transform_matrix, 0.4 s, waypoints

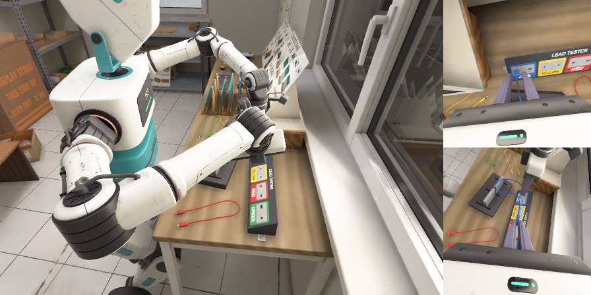R 466 -189 182, 17 57 -81, 98 -4 18, 7. L 514 14 74, 8 -3 -100, -16 -99 1, 29. Base. Camera 337 -744 657, 4 79 -61, 100 -6 0
right matrix: -0.064 0.983 0.170 0.466 0.822 -0.045 0.568 -0.189 0.566 0.176 -0.805 0.182; gripper: 0.007
left matrix: 0.983 -0.161 0.083 0.514 -0.160 -0.987 -0.029 0.014 0.087 0.015 -0.996 0.074; gripper: 0.029
base: 0.000 0.000 0.000

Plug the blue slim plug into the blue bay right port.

right matrix: -0.101 0.967 0.233 0.462 0.729 -0.087 0.679 -0.164 0.677 0.238 -0.697 0.164; gripper: 0.000
left matrix: 0.972 -0.230 0.040 0.507 -0.217 -0.954 -0.207 -0.019 0.086 0.193 -0.977 0.151
